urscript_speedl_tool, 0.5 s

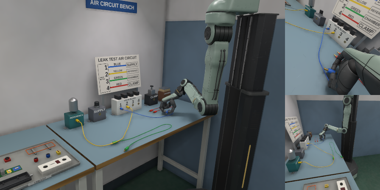R 197 577 1526, -5 99 -13, -91 1 42, 0, tips 20 40 127, 25 65 130, 8 53 76, -13 50 69. Base. Camera 1413, 1 28 96, 100 -3 0

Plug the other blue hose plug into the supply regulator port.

speedl(in_tool([0.142, 0.093, -0.058, 0.08, 0.09, 0.69]), a=5)
rq_move(255)
set_thumb([0.000, 0.000, 0.000])
set_index([0.000, 0.000, 0.000])
set_middle([0.000, 0.000, 0.000])
set_ring([0.000, 0.004, -0.001])
set_base([0.000, 0.000, 0.000])
